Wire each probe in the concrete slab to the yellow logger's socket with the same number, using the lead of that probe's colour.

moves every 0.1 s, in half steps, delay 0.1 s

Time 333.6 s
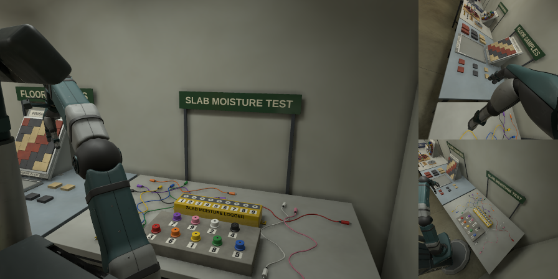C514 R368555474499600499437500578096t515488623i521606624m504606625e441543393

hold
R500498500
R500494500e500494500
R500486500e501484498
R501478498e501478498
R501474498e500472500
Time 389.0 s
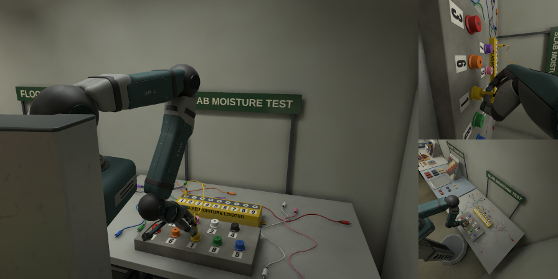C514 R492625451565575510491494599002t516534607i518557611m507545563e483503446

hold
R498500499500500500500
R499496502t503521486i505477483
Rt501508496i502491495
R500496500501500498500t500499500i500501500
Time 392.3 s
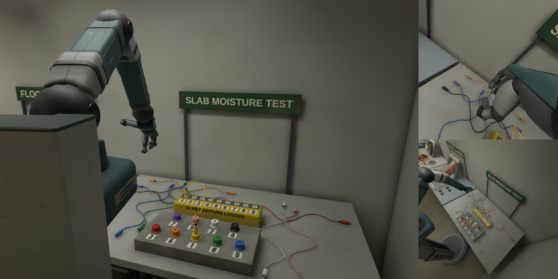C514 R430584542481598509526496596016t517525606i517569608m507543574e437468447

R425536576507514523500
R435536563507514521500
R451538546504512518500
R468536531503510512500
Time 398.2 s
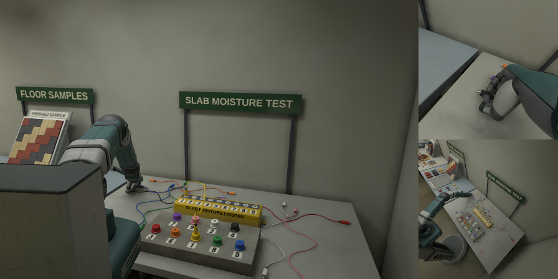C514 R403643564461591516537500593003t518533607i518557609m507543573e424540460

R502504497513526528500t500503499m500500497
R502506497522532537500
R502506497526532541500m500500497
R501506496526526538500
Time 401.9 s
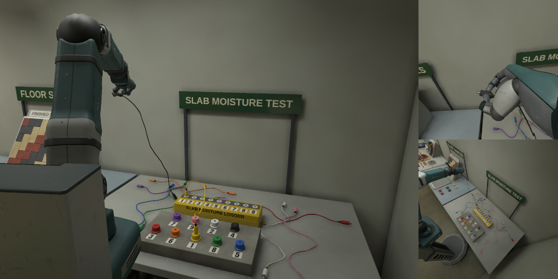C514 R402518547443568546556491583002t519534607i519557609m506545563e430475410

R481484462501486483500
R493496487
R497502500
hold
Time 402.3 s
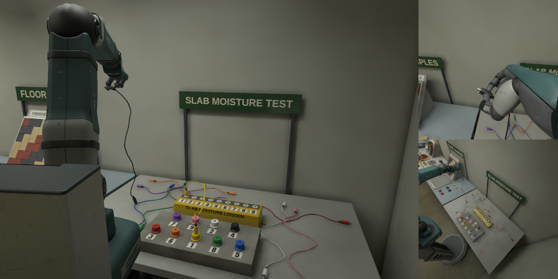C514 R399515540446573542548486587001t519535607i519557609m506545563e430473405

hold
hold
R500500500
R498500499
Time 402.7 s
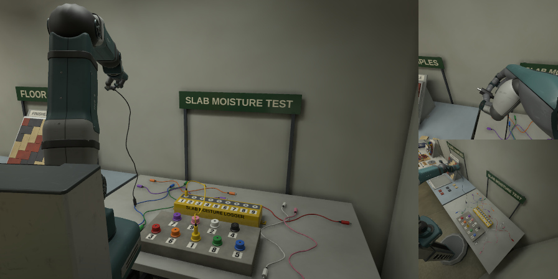C514 R398515540446573542548486587001t519535607i519557609m506545563e430473406

hold
hold
hold
hold
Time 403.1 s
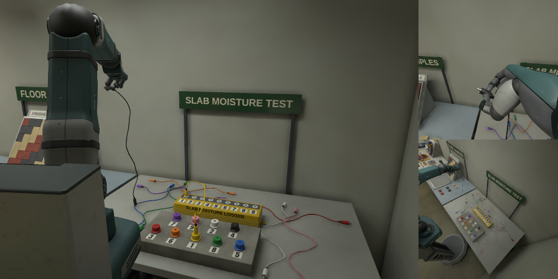C514 R398515540446573541548486587001t519535607i519557609m506545563e430473405

R503510474501492488500
R507522449503484474500
R532534446502484466500t502525482i506475479
R562548460501488463500
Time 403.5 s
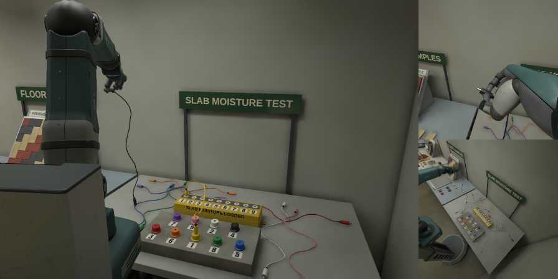C514 R399518535451577539541481589001t519535607i519557609m506545563e431472401

R585560473501490460500
R597562480501492460500
R600562482500494462500
R602560483498494460500
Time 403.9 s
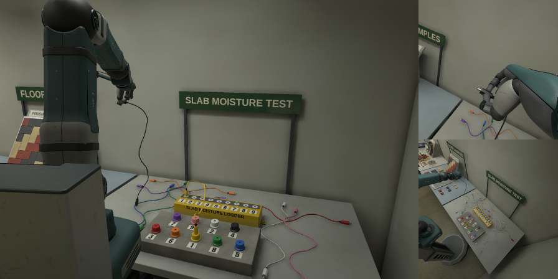C514 R419531527474589538525469592001t518535607i518557609m506545563e434470396

R604562485495494461500
R604562485494494459500
R604562485494492459500
R604562485492492461500
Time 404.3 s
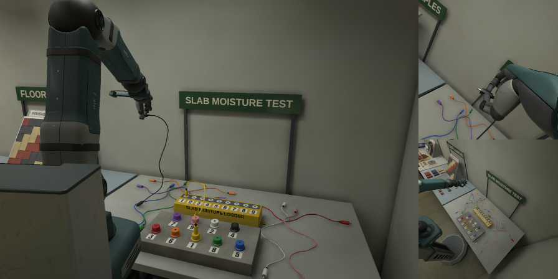C514 R438543524496594535512466593001t518535607i518557609m506545563e436471397

R605564486491494463500
R605564486491494463500
R605566486490492464500
R604568487489494466500
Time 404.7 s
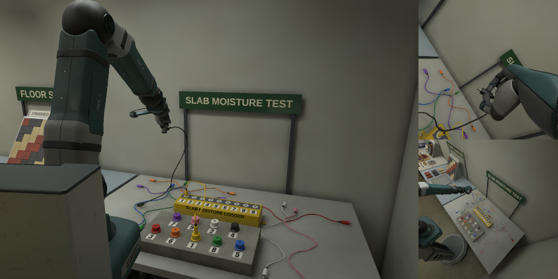C514 R461557521521593530498470595001t518535607i518557609m506545563e440472403

R604568487489494469500
R604570487489494469500
R601574488488494470500
R598578488488496473500
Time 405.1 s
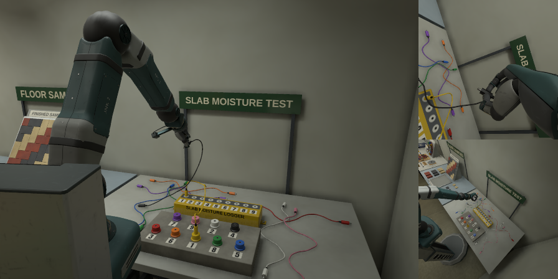C514 R483572519542588524487480597001t518535607i518557609m506545563e447477412

R584590490489494476500
R567602492489492479500
R542614495492494484500
R521618496495496491500
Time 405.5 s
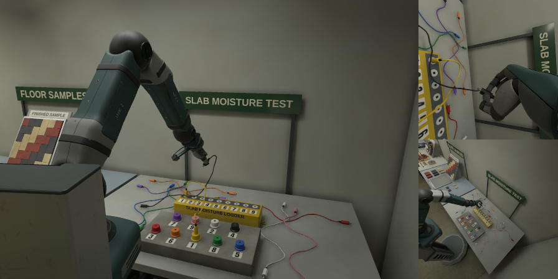C514 R501591517556581519480491598001t518535607i518557609m506545563e456485424

R508610499
R503596500
R500578497
R498558499
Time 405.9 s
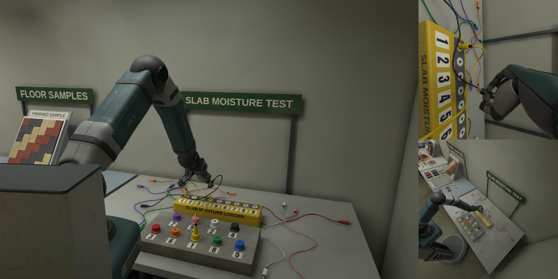C514 R505615517559579518478495597001t518535607i518557609m506545563e463499436

R497532500
hold
Rt503526481i506474479
hold
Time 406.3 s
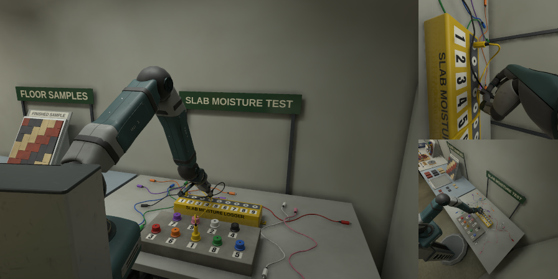C514 R504623517559579518478495597001t518535607i518557609m506545563e464504440

hold
hold
hold
hold
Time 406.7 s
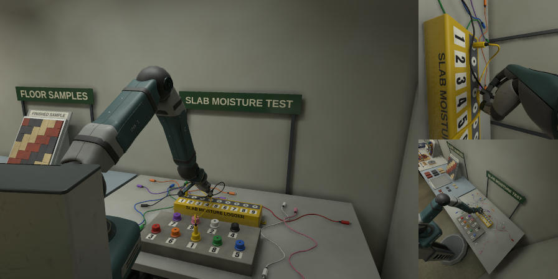C514 R504623517559579518478494597001t518535607i519556610m506545563e464504440

hold
hold
R503500500501492488500
R504500501506486477500
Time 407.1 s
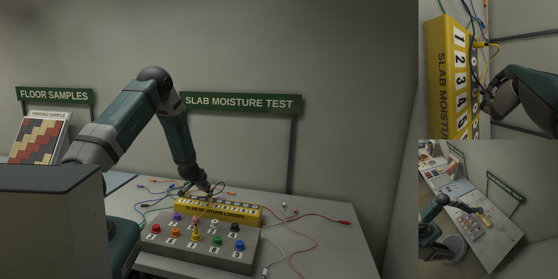C514 R504623517559579518478494597001t518535607i519556610m506545563e464504440

R504500501507486472500
R504500501505486474500
R504502501505486471500
R503502500505488474500
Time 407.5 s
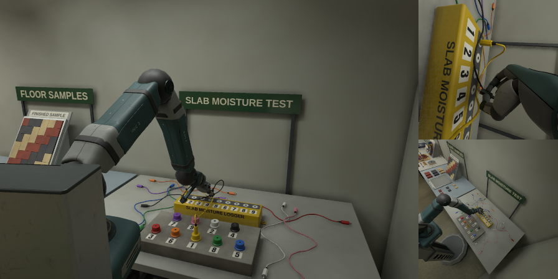C514 R506622517570566527467496594001t518535607i519556610m506545563e465506441

R503504500502494484500
R503506500502498494500
R502508501501500498500t503527480i506474478
R500510500
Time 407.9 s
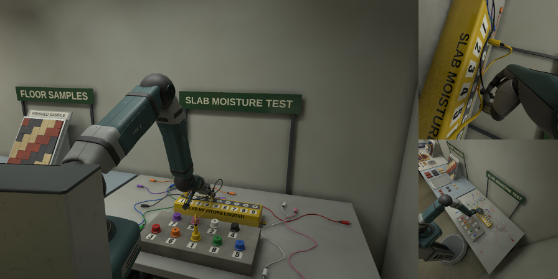C514 R506623518576556533461498592001t518535607i519556610m506545563e465509443

R498510499
R498508499
hold
hold
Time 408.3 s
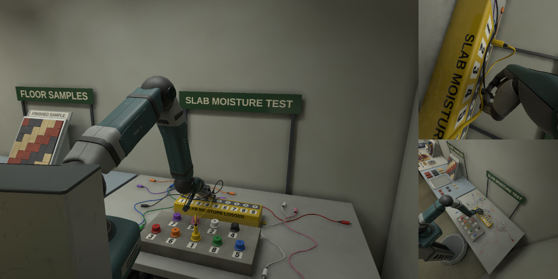C514 R506624518576556533461498592001t518535607i519556610m506545563e466511444

hold
Rt503524483i506476481m500500499
Rt502520487i504479485
R498502499499502504500t502517490i504483488
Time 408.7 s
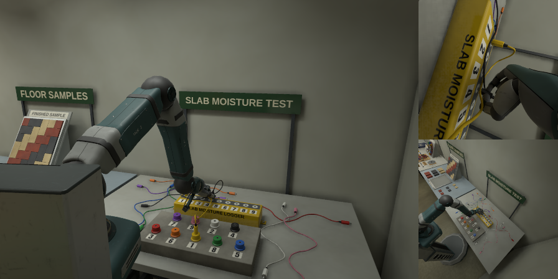C514 R506624518576556533461498592001t518535607i518556610m506545563e466511444

R498502499495504509500t501513493i503486492m500500499
R497502498494504511500t501511494i502488493
R497502498497504510500t500510495i502489494
R497502498497504510500t501509495i502490494m500500501
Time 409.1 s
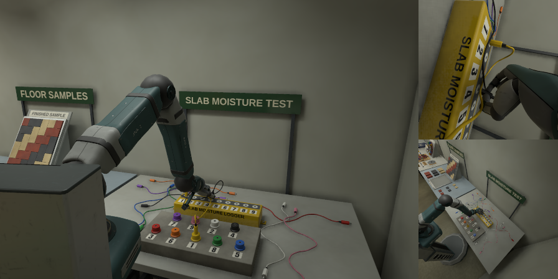C514 R506625517574560531463498593002t518534607i518556610m506545562e465509443

R497502498496504512500t501508496
R497502498496506512500i502491495
R495502496497506510500
R495502496497504510500t501507496
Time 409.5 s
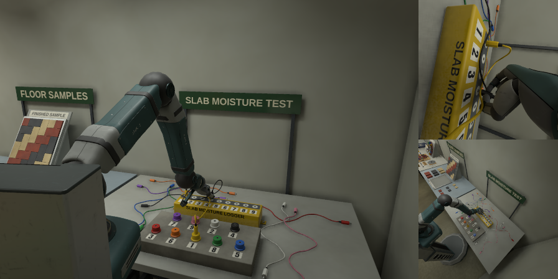C514 R505625517570567527467497594002t517534607i518557610m506545563e465508442

R495504496497504510500
R497504498498504506500
R500502497
hold
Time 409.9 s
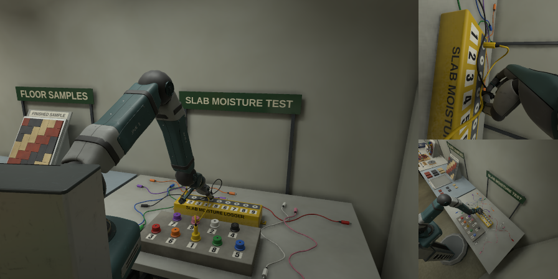C514 R504625516566571523470497595003t517533607i519557610m506545563e465507442

Rt501507497i501492495
hold
Rt501510496i502489494m500499501
R500502500t502518490i504482488m500499502
